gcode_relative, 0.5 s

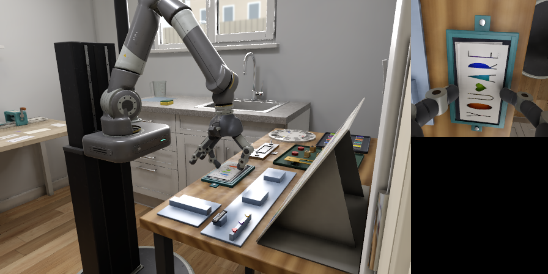R 447 94 34, 8 0 -100, -100 0 -8, 63, tips 0 -44 168, 30 125 156, 0 42 171, -30 125 157. Camera 864 -718 379, -51 82 -26, 85 52 -2

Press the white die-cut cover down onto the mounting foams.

G91 G1 X4.1 Y1.0 Z0.7 A0.0 B0.0 C0.0 S62.2
